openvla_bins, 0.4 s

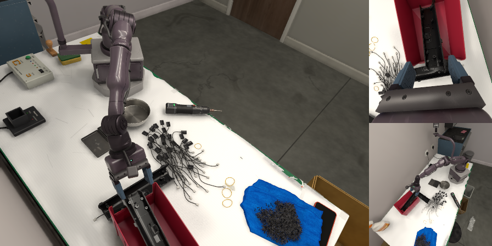R -136 170 703, 21 91 36, -81 37 -45, 74. Camera 809, 11 -66 -74

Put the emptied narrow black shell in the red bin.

128 113 123 128 128 128 200
